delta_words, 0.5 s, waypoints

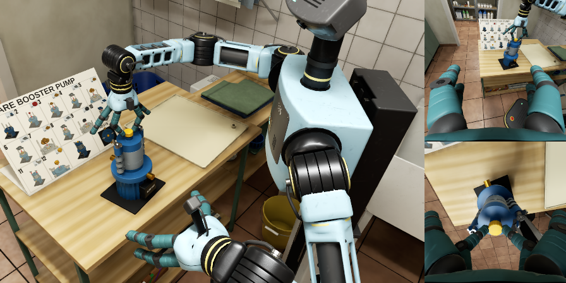R -215 633 841, -1 100 0, 76 0 65, 112, tips 19 -92 115, 19 92 115, -19 18 130, -19 -18 130. L -36 487 378, -56 43 71, 76 -8 65, 112, tips 19 66 131, 19 -66 131, -19 -66 131, -19 66 131. Base. Camera 1670, 5 62 78, 100 -8 0

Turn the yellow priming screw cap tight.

R right 20 down 1 away 2 cw 70i500501500m500485494r500515494 L right 0 B500500500
